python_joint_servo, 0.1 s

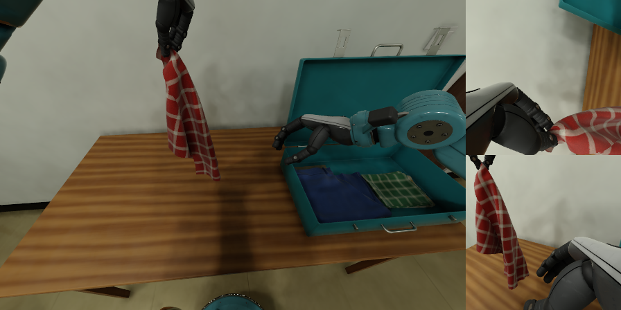R joints 60 62 -41 130 82 -57 61, 426 -118 327, -17 67 -72, 97 25 0, 38, tips 15 21 124, 21 73 125, 4 74 125. L joints 116 21 -64 91 62 -109 26, 537 127 509, 18 41 -89, -92 39 -1, 0, tips 15 -37 125, 22 -50 125, 4 -51 126. Torso joints 299. Base. Head 0 46. Camera 152 0 596, 70 0 -72, 0 -100 0
right.servo_j([1.041, 1.074, -0.717, 2.272, 1.438, -0.996, 1.069])
right.gripper.move(0.038)
right.move_thumb(0.015, 0.021, 0.124)
right.move_index(0.021, 0.073, 0.125)
right.move_middle(0.004, 0.074, 0.125)
left.servo_j([2.019, 0.373, -1.125, 1.591, 1.082, -1.901, 0.454])
left.gripper.move(0.000)
left.move_thumb(0.015, -0.037, 0.125)
left.move_index(0.022, -0.050, 0.125)
left.move_middle(0.004, -0.051, 0.126)
torso.move(0.299)
base.move(0.000, 0.000, 0.000)
head.move(0.000, 0.797)

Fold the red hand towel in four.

right.servo_j([0.991, 1.073, -0.725, 2.281, 1.362, -0.939, 1.125])
right.move_thumb(0.015, 0.020, 0.124)
left.servo_j([2.083, 0.344, -1.220, 1.536, 1.123, -1.902, 0.583])
left.move_thumb(0.016, -0.049, 0.121)
left.move_index(0.021, -0.043, 0.122)
left.move_middle(0.004, -0.048, 0.124)
head.move(0.000, 0.796)
